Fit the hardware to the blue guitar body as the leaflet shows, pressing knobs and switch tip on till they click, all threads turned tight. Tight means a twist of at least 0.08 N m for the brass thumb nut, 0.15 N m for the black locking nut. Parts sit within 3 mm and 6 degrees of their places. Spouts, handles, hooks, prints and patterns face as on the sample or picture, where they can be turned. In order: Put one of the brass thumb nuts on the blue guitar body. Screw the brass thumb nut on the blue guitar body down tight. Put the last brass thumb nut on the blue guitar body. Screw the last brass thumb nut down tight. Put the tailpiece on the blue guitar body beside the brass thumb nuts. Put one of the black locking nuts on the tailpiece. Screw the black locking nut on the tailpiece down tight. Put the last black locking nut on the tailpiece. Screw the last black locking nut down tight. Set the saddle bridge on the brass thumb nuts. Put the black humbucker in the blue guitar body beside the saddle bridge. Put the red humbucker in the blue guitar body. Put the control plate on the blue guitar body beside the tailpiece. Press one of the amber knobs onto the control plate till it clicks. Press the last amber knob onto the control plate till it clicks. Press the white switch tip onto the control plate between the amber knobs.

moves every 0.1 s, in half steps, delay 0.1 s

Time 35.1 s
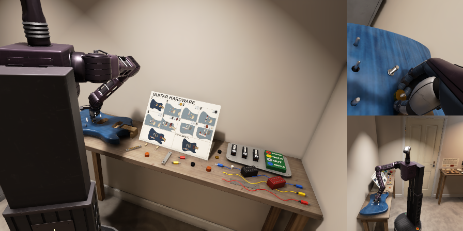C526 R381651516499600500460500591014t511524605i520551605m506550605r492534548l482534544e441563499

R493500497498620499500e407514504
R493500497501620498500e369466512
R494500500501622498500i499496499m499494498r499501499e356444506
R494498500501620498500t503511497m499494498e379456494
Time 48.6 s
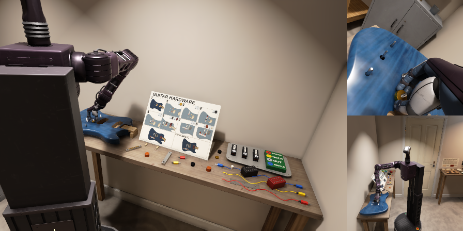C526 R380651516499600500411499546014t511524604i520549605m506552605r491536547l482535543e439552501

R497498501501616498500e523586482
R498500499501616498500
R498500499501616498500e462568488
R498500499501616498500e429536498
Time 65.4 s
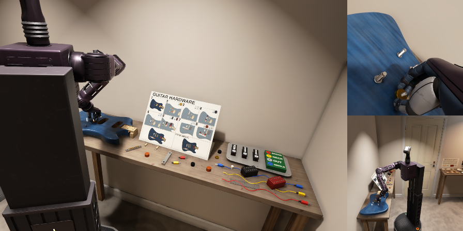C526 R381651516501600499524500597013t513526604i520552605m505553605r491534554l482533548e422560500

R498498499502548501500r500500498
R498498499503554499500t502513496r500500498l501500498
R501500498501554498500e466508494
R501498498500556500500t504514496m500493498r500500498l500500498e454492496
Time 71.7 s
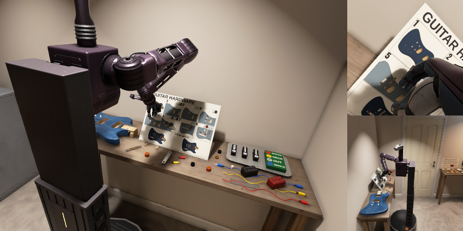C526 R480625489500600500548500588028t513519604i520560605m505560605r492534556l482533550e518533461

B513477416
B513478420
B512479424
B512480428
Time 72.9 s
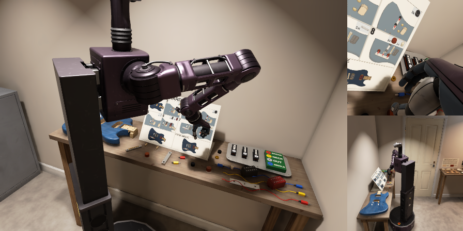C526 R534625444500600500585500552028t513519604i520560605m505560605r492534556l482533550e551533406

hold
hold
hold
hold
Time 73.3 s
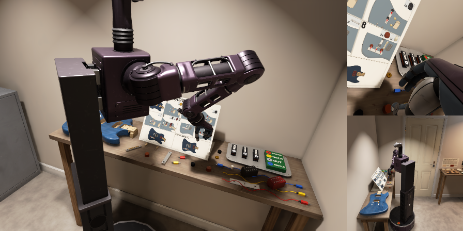C526 R535625442500600500586500550028t513519604i520560605m505560605r492534556l482533550e552533402

hold
R523500516e507506479
R548498536e512514462
R572498550e514526452
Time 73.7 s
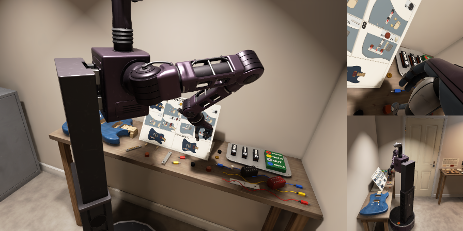C526 R538625443500600500586500550028t513519604i520560605m505560605r492534556l482533550e553534399

R581498554500498500500e514534452
R586500558e511542463
R584502557e508546475
R574520551e505560487
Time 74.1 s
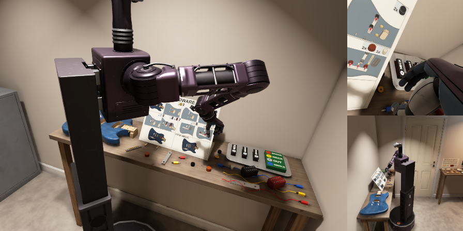C526 R554625454500600499586501551028t513519604i520560605m505560605r492534556l482533550e555541392

R557542539
R533560525e497572501
R511560511e495562507
R499544502e496540498
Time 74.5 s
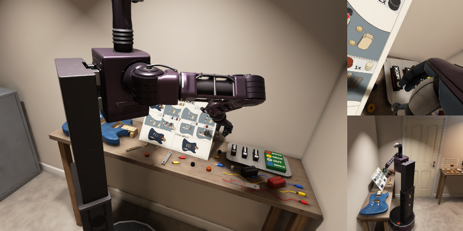C526 R565634460499600499586501551028t513519604i520560605m505560605r492534556l482533550e555553392

Re498512504
hold
hold
hold
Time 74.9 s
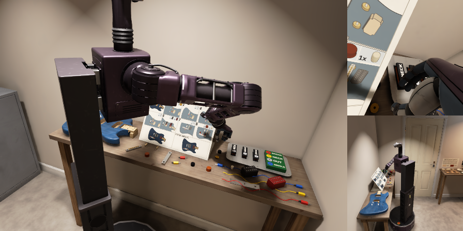C526 R565638460500600500586500551028t513519604i520560605m505560605r492534556l482533550e555555393

hold
R496522498
R496546498
R496564500
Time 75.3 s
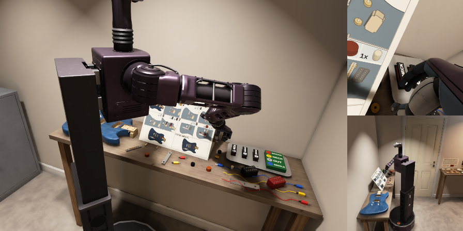C526 R564640460500600500586500551028t513519604i520560605m505560605r492534556l482533550e555556393

R497566501
R496564500e487544510
R496554500e487536514
R497532501
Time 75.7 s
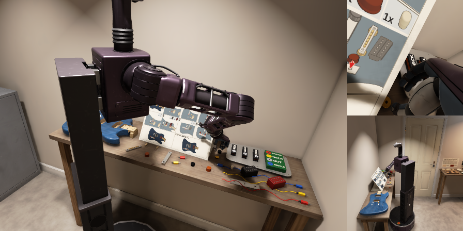C526 R564653460500600500586500551028t513519604i520560605m505560605r492534556l482533550e552566395

hold
hold
hold
hold
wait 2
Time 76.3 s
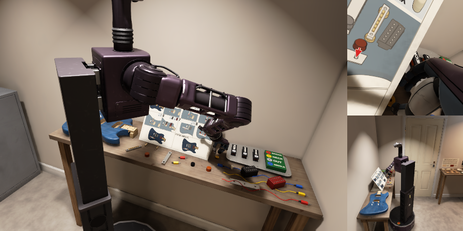C526 R564656460500600500586500551028t513519604i520560605m505560605r492534556l482533550e551568396

R497498503
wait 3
R498512499
R501526498
R501534498
R498532499
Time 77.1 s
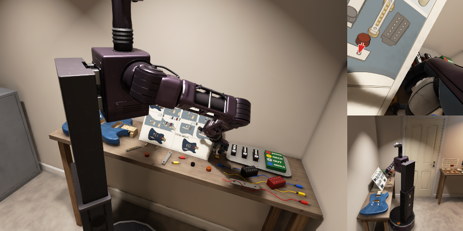C526 R565659460500600500586500551028t513519604i520560605m505560605r492534556l482533550e550571397

R497528501
R497522501
R497510501
hold
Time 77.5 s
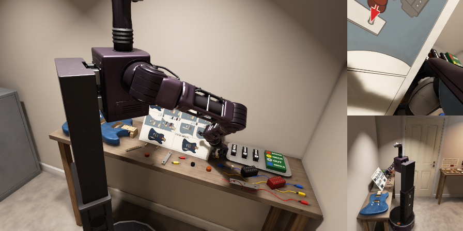C526 R565664460500600500586500551028t513519604i520560605m505560605r492534556l482533550e549574398

hold
Rt500504500i500496500m500496500
R497500501
Rm500496500
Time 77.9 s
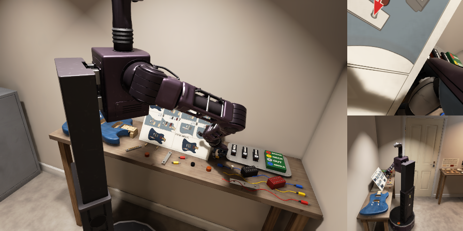C526 R565664460500600500586500551023t513522604i520557605m505557605r492534556l482533550e549575398

Rt500503500i500496500m500496500
Rm500496500
Rt500503500i500496500m500496500
Ri500496500m500495500
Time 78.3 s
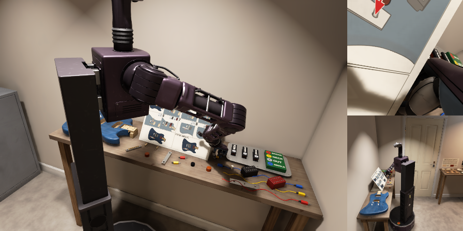C526 R565664460500600500586500551016t513524604i520553605m505552605r492534556l482533550e549575398

Rt500498500i500498500m500495500
Rt500501500i499500500m500500499
Rt500507499i499499500m500499499r500500499l500500499
Rt501510498i499497499r500500497l500500498
Rt500507498i500498499
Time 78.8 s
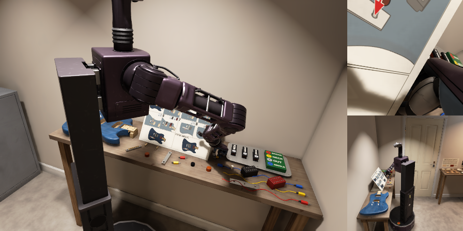C526 R565664460500600500586500551016t513523604i519553605m505551605r492534555l482533550e549575398

Ri500496499m500496499l501500498
Rt500506499i500495499r500500498l501500498
Rr500500498
Rr500500498l500500498
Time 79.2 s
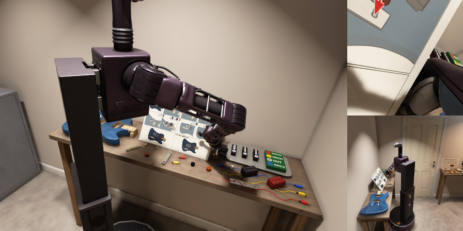C526 R565664460500600500586500551014t513525604i520552605m505551605r492534552l482533548e549575398

R497490501t501508498r500500498l500500498
R497476501r500501498
R497454501l500501498e515464491
R497436501e519450491
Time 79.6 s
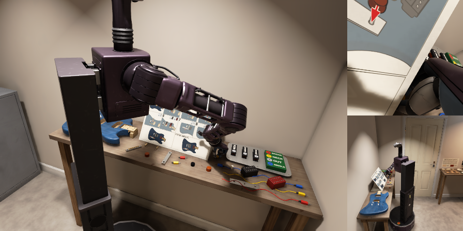C526 R565662460500600500586500551014t513525604i520552605m505551605r492534550l482533545e550572397

R498416499r499501499e522438483
R498398499l500501499e523428477
R497386501t501509497i499495498m500496498r500501499e520418478
R496382500500498500500r500501499e516416478
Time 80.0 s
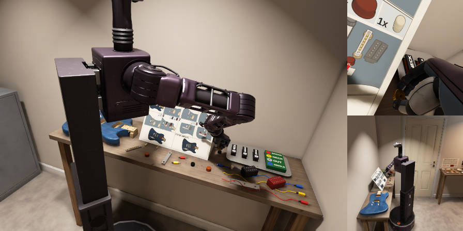C526 R565644460500600500586500551014t513525604i520552605m505551605r491535548l482535544e554558393

R485396494500492500500r500501499e511424474
R467420481500478500500
R452454471500466500500
R443480465500460500500
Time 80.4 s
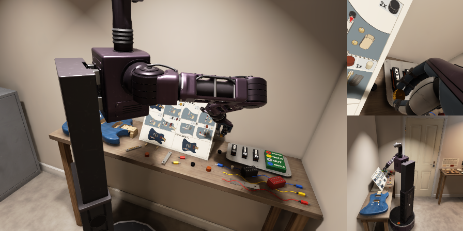C526 R561626457500600500581499559014t513525604i520552605m506551605r492536548l482535543e556546385

R441496464500460500500
R441500464500458500500
R439500465500458500500
R439500463497458501500
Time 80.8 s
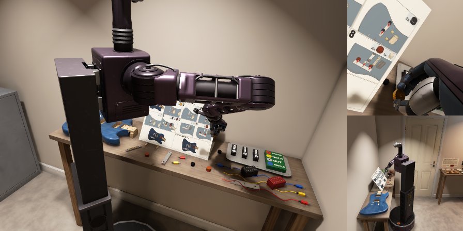C526 R551625451501600501565499576014t513525604i520552605m506551605r491536548l482535543e556546379

R441500464497460501500
R441500464500458500500
R441500466500458500500e489536433
R441500464500460500500
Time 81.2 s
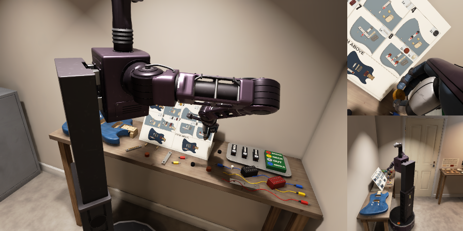C526 R540625444501600500540499592014t513525604i520552605m506551605r491536548l482535543e555545371

R454502470498450499500e490514452
R472502484498432499500e498474484
R490500498497422501500t502509498r500500499
R498498504499424502500e507436540
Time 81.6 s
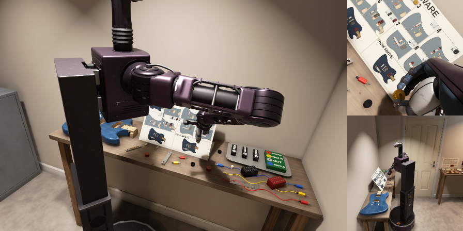C526 R531625438501600500506500600014t513525604i520552605m506551605r491536548l482535543e553548362

R498498504499432502500e507420566
R499500502500448500500e502436566
R504498502502464496500e501462539
R501500503501474498500
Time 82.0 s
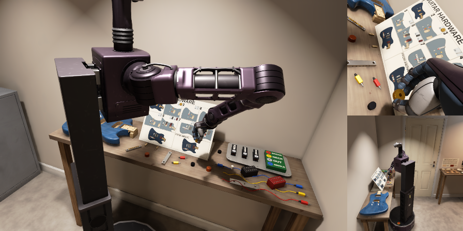C526 R531625439500600500459500591014t514525604i520552605m506550605r492536547l482535543e555534374

R497500501500476500500
R496498500499476502500
R496498500500476500500
R496498500500476500500
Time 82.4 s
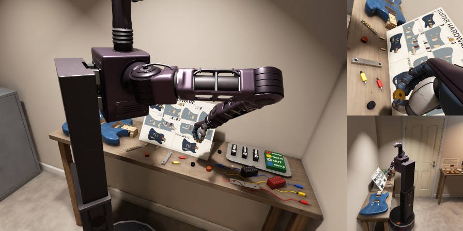C526 R531625439500600500445500584014t514525604i520552605m506550605r492536547l482535543e555541370

R497500501500468500500e500544485
R497500501500444500500
R498500499500424500500
R497500501500414500500
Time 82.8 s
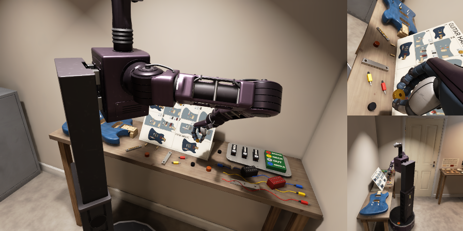C526 R531625439500600500423500564014t514525604i520552605m506550605r492536547l482535543e555549370

R497500503500424500500
R497498503500454500500
R497498501
hold
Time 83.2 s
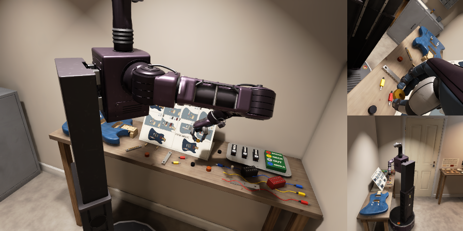C526 R531625439499600501404499527014t514525604i520552605m506550605r492536547l482535543e556552376

hold
hold
hold
hold
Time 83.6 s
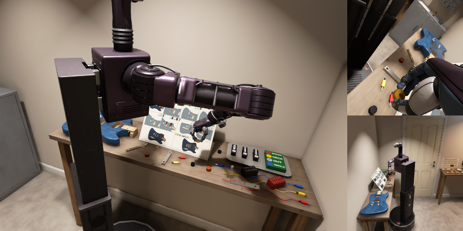C526 R531625439500600501404499527014t514525604i520552605m506550605r492536547l482535543e556552376

R497502501
hold
hold
hold
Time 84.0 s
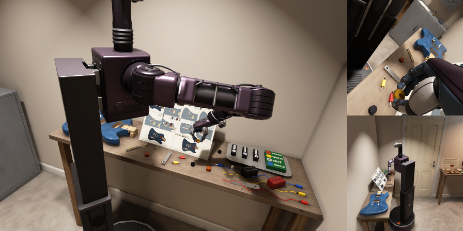C526 R531625439500600501404500527014t514525604i520552605m506550605r492536547l482535543e556552376

B500500501
R497498501 B499502506
B499505514
Rt500509498 B498508523
B497510532
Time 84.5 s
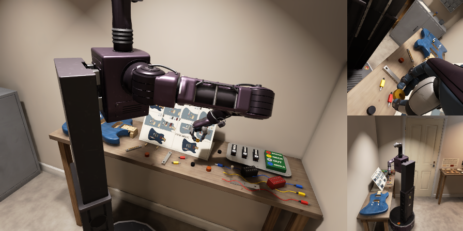C526 R530625442500600501403499525014t514525604i520552605m506550605r492536547l482535543e555552382

B495512540
B495515548
B494517555
B493519562
